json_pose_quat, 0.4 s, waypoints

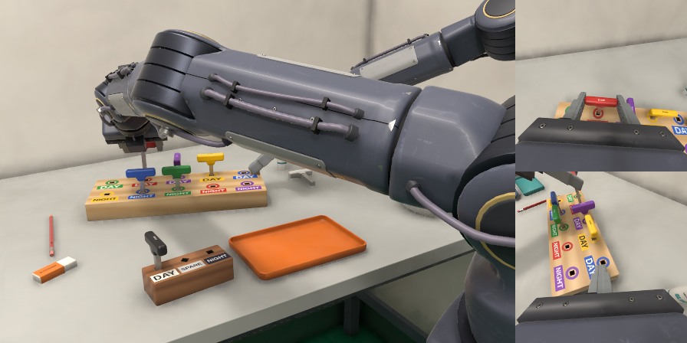R 729 50 50, 47 57 -67, 77 -64 0, 0. L 833 251 109, 72 -32 -61, -41 -91 0, 55. Camera -109 545 387, 81 -48 -34, -52 -85 -3
{"right": {"position": [0.729, 0.050, 0.050], "rotation": [0.173, -0.827, -0.390, -0.367], "gripper": 0.000}, "left": {"position": [0.833, 0.251, 0.109], "rotation": [0.091, 0.878, -0.187, 0.430], "gripper": 0.055}}

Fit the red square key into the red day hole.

{"right": {"position": [0.726, 0.050, 0.044], "rotation": [0.172, -0.830, -0.391, -0.359]}, "left": {"position": [0.834, 0.252, 0.098], "rotation": [0.090, 0.879, -0.187, 0.429], "gripper": 0.045}}
